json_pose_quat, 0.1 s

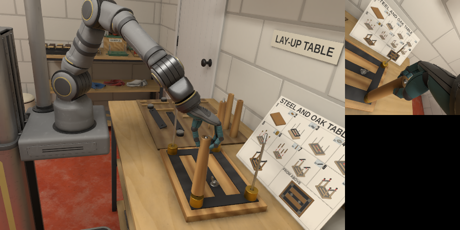R 401 -371 232, 3 -3 -100, 93 -37 4, 20, tips 12 22 104, 19 56 105, 6 55 105. Base. Camera 117 -916 571, 30 87 -40, 95 -29 9
{"arm": {"position": [0.401, -0.371, 0.232], "rotation": [0.020, 0.829, 0.559, 0.005], "gripper": 0.020, "thumb": [0.012, 0.022, 0.104], "index": [0.019, 0.056, 0.105], "middle": [0.006, 0.055, 0.105]}, "base": [0.000, 0.000, 0.000]}

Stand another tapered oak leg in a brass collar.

{"arm": {"position": [0.401, -0.371, 0.220], "gripper": 0.005, "thumb": [0.016, 0.043, 0.098], "index": [0.018, 0.044, 0.101], "middle": [0.005, 0.046, 0.102]}}
